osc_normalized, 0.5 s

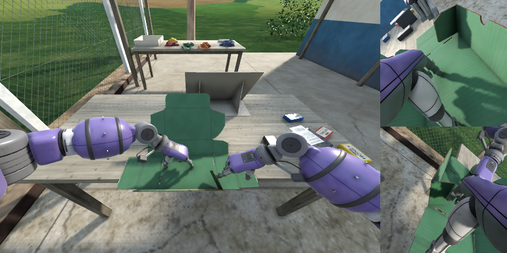R 396 -160 829, 3 10 -99, 1 100 10, 72, tips 15 -12 123, 15 105 124, 6 44 74, -10 40 66. L 462 44 794, 1 -1 -100, -1 100 -1, 68, tips 16 10 122, 15 -101 125, 6 -44 75, -10 -40 66. Base. Head 0 43. Camera 177 0 1290, 73 0 -68, 0 -100 0

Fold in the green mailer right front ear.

[-0.116, 0.222, -0.121, -0.124, 0.090, 0.024, -0.54, 0.000, 0.000, 0.000, 0.003, 0.009, -0.004, 0.000, 0.000, 0.000, 0.000, 0.000, 0.000, 0.000, 0.000, 0.000, 0.000, 0.000, 0.000, -0.09, 0.000, 0.000, 0.000, 0.000, 0.000, 0.000, 0.000, 0.000, 0.000, 0.000, 0.000, 0.000, 0.000, 0.000, 0.000, 0.000, 0.000]
